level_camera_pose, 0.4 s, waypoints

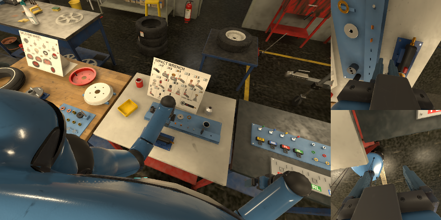R 446 748 52, 0 100 0, 94 0 -34, 94. L 17 785 416, -1 100 0, -35 -1 -94, 17. Base. Camera 1733, 1 83 55, 100 -1 0
R611687263500600500594500466094 L504696354499600500465499406017 B500500500

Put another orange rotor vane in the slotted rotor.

L521703363500600500465500406017
